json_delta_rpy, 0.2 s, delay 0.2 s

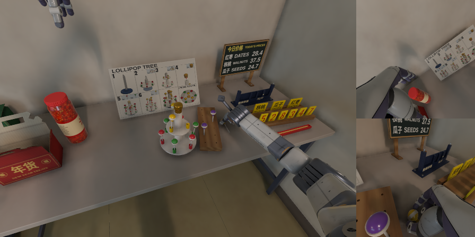R 679 -461 20, 42 21 -88, 46 -89 1, 17, tips 16 24 124, 15 69 126, 6 44 74, -10 40 66, -21 39 60. L 623 80 547, 0 0 -100, -100 0 0, 96, tips 15 12 123, 21 -106 124, 4 -106 125, -13 -107 122, -28 -104 102. Base. Head -18 42. Camera 129 -26 631, 70 -23 -67, -31 -95 0

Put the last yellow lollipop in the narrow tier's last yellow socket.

{"right": {"grip": 0.00, "index": {"index_x": 0.5, "index_y": -1.8, "index_z": -0.8}}}
